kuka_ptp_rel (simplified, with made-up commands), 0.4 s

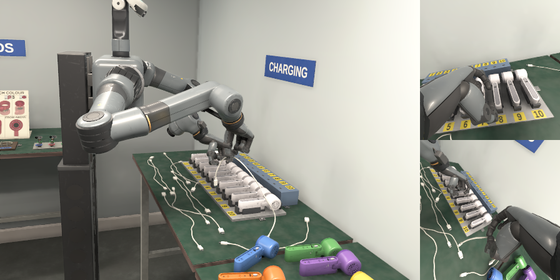R joints -25 69 31 132 96 -73 -13, 407 -347 267, -10 8 -99, 77 64 -3, 0, tips 17 38 108, 24 50 109, 6 45 63, -14 43 56. L joints 67 35 -98 126 16 -89 148, 433 -77 151, 16 -38 -91, -92 -40 1, 15, tips 17 -24 108, 26 -69 109, 6 -44 75, -13 -41 67. Torso joints 723. Base. Camera 124 -1480 627, 17 95 -25, 98 -17 5

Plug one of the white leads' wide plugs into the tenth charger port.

R: PTP_REL {A1 1.85, A2 -0.22, A3 -0.90, A4 3.19, A5 8.25, A6 -5.99, A7 -10.84}
L: GRIP(15.3)
